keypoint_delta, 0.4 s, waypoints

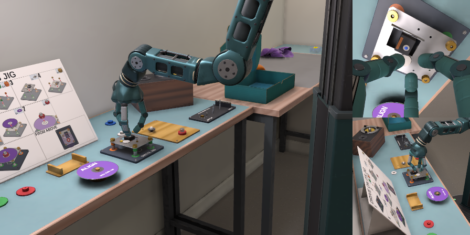R -161 467 1262, -1 100 0, 78 1 -63, 21, tips 0 -19 153, 17 10 153, -17 10 153. Base. Camera 543, -1 32 95, 100 3 0

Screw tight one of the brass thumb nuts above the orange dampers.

R494503501501500499501500499t500500500i500500500m499500500 B554500500
